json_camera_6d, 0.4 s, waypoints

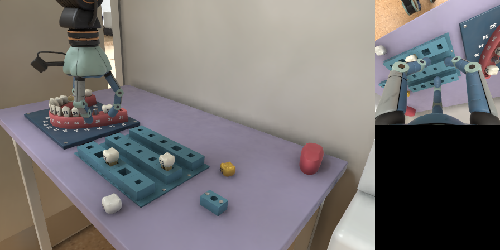R -213 -27 596, -3 91 41, 11 -40 91, 42, tips 0 -24 146, 21 12 146, -34 19 147. Base. Camera 335, 4 -92 -40
{"arm": {"position": [-0.213, -0.027, 0.596], "rotation": [-0.993, -0.069, 0.092, 0.112, -0.401, 0.909], "gripper": 0.042, "thumb": [0.000, -0.024, 0.146], "index": [0.021, 0.012, 0.146], "middle": [-0.034, 0.019, 0.147]}, "base": [0.000, 0.000, 0.000]}

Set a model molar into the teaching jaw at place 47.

{"arm": {"position": [-0.176, 0.011, 0.547], "rotation": [-0.982, 0.045, -0.182, -0.184, -0.403, 0.897], "gripper": 0.043, "thumb": [0.000, -0.024, 0.146], "index": [0.021, 0.013, 0.146], "middle": [-0.033, 0.019, 0.146]}, "base": [0.000, 0.000, 0.000]}
